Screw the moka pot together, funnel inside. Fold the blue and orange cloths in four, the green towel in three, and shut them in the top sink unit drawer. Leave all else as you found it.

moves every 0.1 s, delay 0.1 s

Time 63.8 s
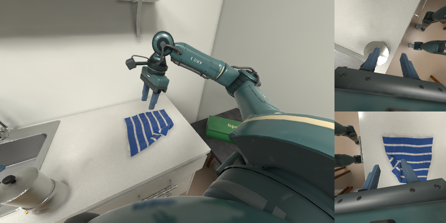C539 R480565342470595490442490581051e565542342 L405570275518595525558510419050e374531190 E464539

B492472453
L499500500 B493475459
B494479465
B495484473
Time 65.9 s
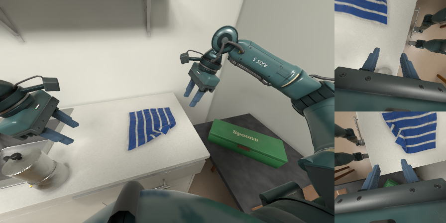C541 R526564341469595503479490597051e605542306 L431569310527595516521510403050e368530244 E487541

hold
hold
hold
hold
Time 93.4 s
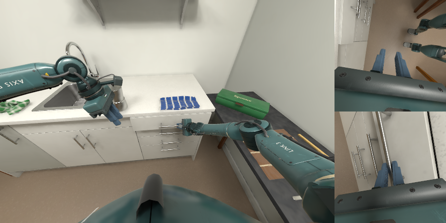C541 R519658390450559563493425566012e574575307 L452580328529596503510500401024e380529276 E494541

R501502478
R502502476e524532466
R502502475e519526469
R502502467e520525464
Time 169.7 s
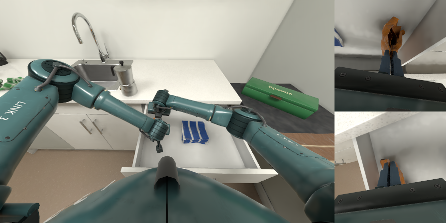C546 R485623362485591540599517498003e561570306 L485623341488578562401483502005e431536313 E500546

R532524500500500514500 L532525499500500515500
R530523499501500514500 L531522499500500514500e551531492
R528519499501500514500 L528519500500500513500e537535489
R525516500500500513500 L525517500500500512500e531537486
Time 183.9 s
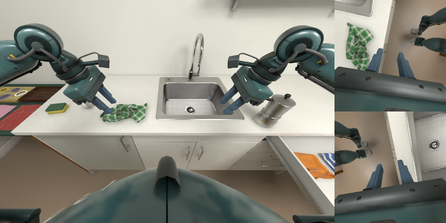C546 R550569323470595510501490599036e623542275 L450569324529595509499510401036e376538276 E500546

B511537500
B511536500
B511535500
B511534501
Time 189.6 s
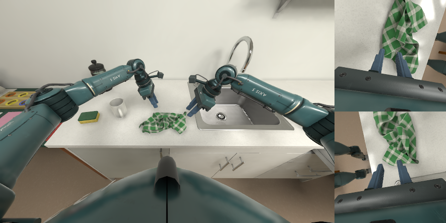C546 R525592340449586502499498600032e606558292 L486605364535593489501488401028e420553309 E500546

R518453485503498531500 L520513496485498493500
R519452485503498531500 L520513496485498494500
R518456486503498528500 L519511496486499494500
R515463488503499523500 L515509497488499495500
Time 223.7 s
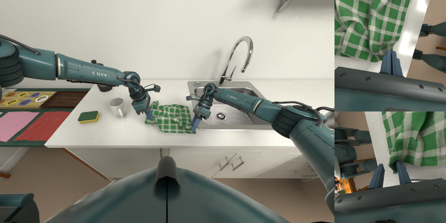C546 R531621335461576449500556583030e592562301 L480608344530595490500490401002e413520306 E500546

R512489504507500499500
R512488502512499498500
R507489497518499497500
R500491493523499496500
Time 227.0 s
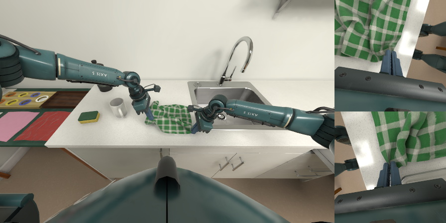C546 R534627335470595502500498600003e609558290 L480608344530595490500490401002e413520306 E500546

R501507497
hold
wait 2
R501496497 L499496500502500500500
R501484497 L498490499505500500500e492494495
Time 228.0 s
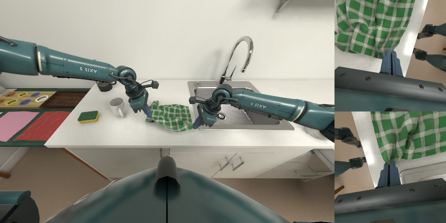C546 R534612335470596502500498600003e611553290 L479600343530595500500500400002e408515302 E500546

R501451507504500500500 L499465500505500500500
R500450507504500500500e503477501 L498463500505500500500
R501449508504500500500 L498462499504500500500
R501449508504500500500 L499462499504500500500
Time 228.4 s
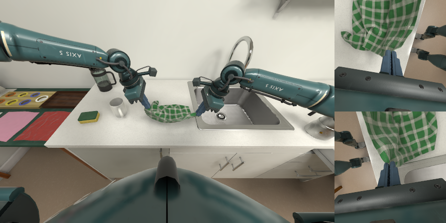C546 R534591338470595507500492600003e612544290 L478584343530595507500508400002e405507297 E500546

R501450507504500500500 L499462500504500501500e497481487
R501451506504500500500 L499461499504500500500e497481486
R502452502504500500500 L500460497504500500500
R502452498504500500500 L499459494504500500500
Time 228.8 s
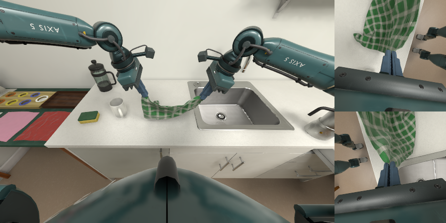C546 R535572341470595512500487599003e611536291 L478570343530595512500513401002e403500291 E500546

R502453493504500500500 L500457491504500500500
R503452489504500500500 L501454489504500500500
R504452487504500500500 L501453487504500500500e498482482
R504452487504500500500 L501452487504500500500e500482481
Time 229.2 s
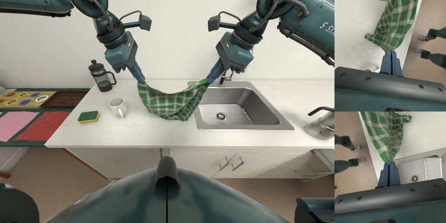C546 R536549337470594519500480598003e611528290 L478548338530594519500520402002e401493284 E500546

R503453487504500500500 L501453487504500500500e501484483
R503454488504500500500 L501455488504500501500e501486485
R503454488504500500500 L501455488504500501500e503486485
R503456488504500500500 L502456488504500500500e504487486
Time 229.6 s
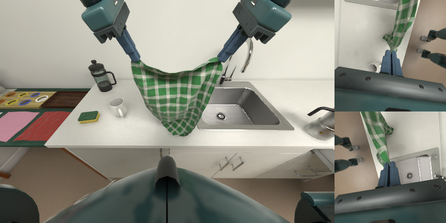C546 R538529332470592524500475597003e611519289 L478528333529592524500525403002e401486277 E500546

R503463489503500500500 L501463490503500500500e503489488
R502473492502500500500 L500473492502500500500
R501486497 L500486496
R500496500501500500500
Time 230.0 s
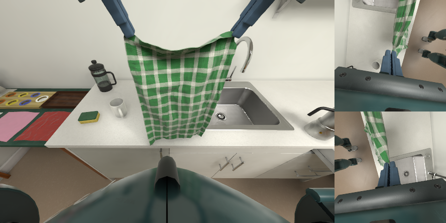C546 R539515328470591528500471596003e609511288 L478515329529591528500529404002e402482272 E500546

hold
hold
R500500500
hold
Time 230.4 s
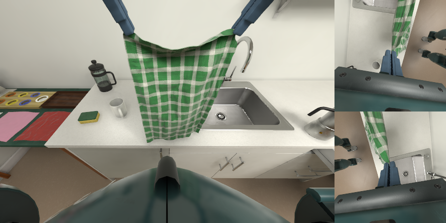C546 R539514328470591528500470596003e608511287 L479514329530591528500529404002e402481271 E500546

hold
hold
hold
hold
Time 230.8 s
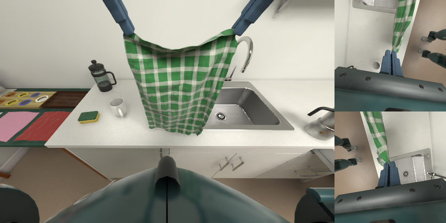C546 R539514328470591528500470596003e608511287 L479514329530591528500529404002e402481271 E500546

hold
hold
hold
hold
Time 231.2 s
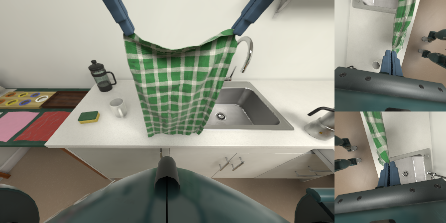C546 R539514328470591528500470596003e608511287 L479514329530591528500529404002e402481272 E500546

hold
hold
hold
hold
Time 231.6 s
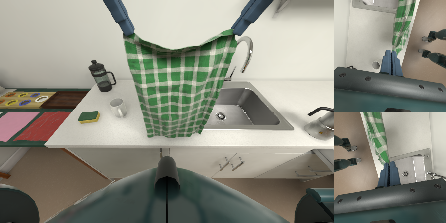C546 R539514328470591528500470596003e608511287 L479514329530591528500529404002e402481271 E500546

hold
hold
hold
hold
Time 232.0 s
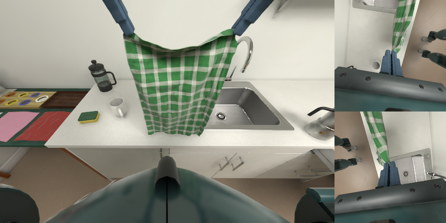C546 R539514328470591528500470596003e608511287 L479514329530591528500529404002e402481271 E500546

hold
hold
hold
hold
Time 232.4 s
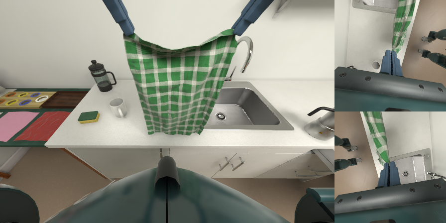C546 R539514328470591528500470596003e608511287 L479514329530591528500529404002e402481271 E500546

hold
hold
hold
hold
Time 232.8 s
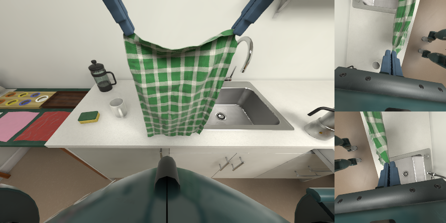C546 R539514328470591528500470596003e608511287 L479514329530591528500529404002e402481271 E500546

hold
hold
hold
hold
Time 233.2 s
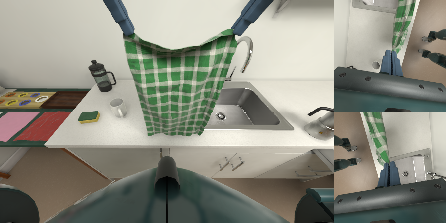C546 R539514328470591528500470596003e608511287 L479514329530591528500529404002e402481271 E500546

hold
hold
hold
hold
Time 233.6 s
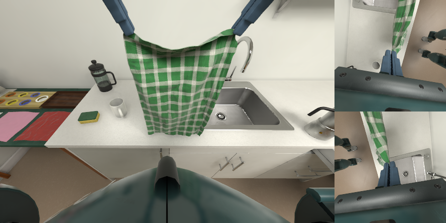C546 R539514328470591528500470596003e608511287 L479514329530591528500529404002e402481271 E500546

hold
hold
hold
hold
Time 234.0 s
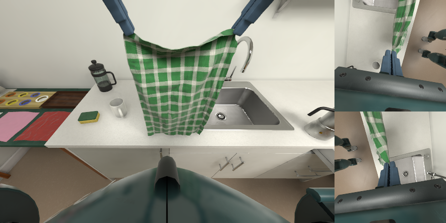C546 R539514328470591528500470596003e608511287 L479514329530591528500529404002e402481271 E500546

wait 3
B499498500
B498496500
B497493500
B497491500
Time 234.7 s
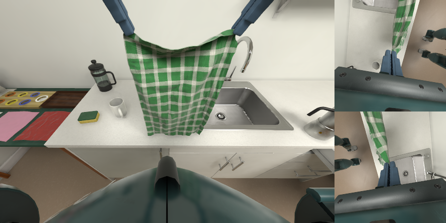C546 R539514328471591528500471596003e609511287 L479514329530591528500529404002e402481271 E500546

B496488500
B495486500
B493484500
B492482500
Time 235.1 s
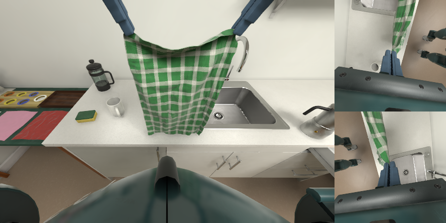C546 R539514328470591528500471596003e609511287 L479514329530591528500529404002e402481271 E500546

B492479500
B491477500
L501500501 B490475500
B489473499
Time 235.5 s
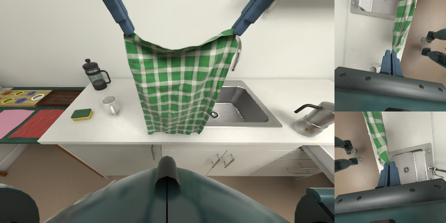C546 R539514328471591528500470596003e609511287 L479514329530591528500529404002e402481271 E500546

B489471499
B488469500
B487468500
B486466500
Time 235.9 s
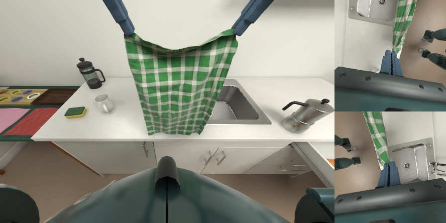C546 R539514328470591528500470596003e608511287 L479514329530591528500529404002e402481272 E500546

B486465500
B486464500
B485463500
B485462500
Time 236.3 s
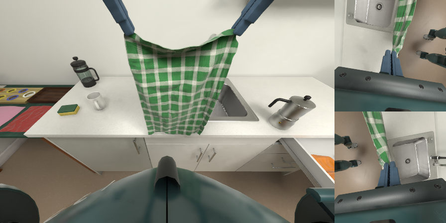C546 R539514328470591528500470596003e610511287 L479514329530591528500529404002e404481271 E500546

B484461500
B484460499
B484459499
B484459500
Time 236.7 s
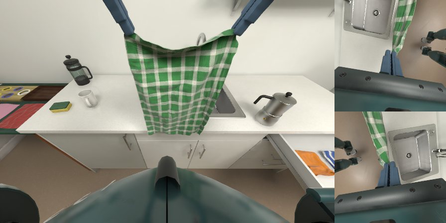C546 R539514328471591528500470596003e609511287 L479514329530591528500529404002e402481272 E500546

B484459500
B483459500
B484460500
B484460500
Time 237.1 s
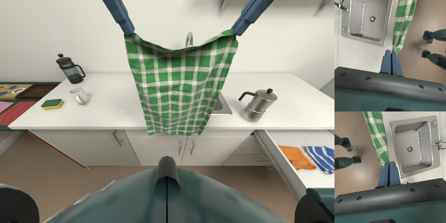C546 R539514328470591528500470596003e608511287 L479514329529591528500529404002e402481272 E500546

B484460499
B484460499
B485461500
B485462500
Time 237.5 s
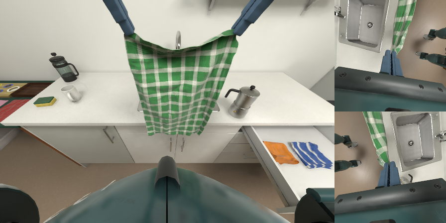C546 R539514328470591528500470596003e608511287 L479514329530591528500529404002e402481272 E500546

B485463500
B486465500
B486466500
B487467500
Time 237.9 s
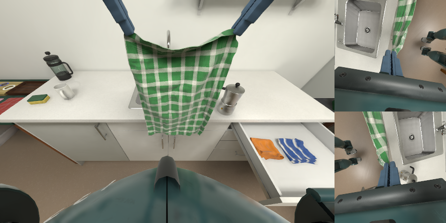C546 R539514328470591528500470596003e608511287 L479514329529591528500529404002e402481272 E500546

B488468500
B488470500
B489473499
B490475499
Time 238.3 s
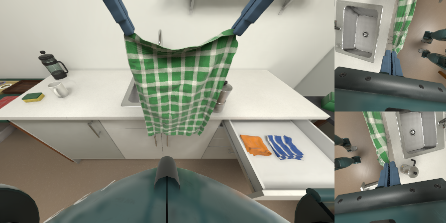C546 R539514328470591528500470596003e608511287 L479514329529591528500529404002e402481272 E500546

B491476500
B491478500
B492481500
B493483500
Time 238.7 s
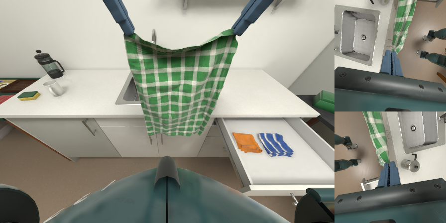C546 R539514328470591528500470596003e608511287 L479514329529591528500529404002e402481272 E500546

B494485500
B495487500
B496490500
B497492500
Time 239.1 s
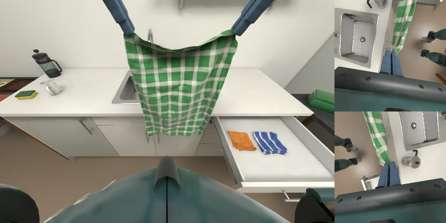C546 R539514328470591528500470596003e608511287 L479514329529591528500529404002e402481272 E500546

B498495500
B499497500
hold
B500498500
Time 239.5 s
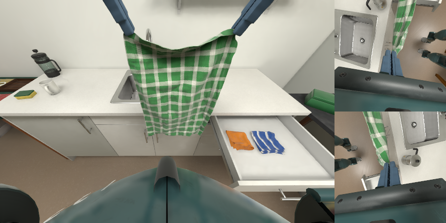C546 R539514328470591528500470596003e608511287 L479514329529591528500529404002e402481272 E500546

B499495500
B499492500
B498489500
B498487500
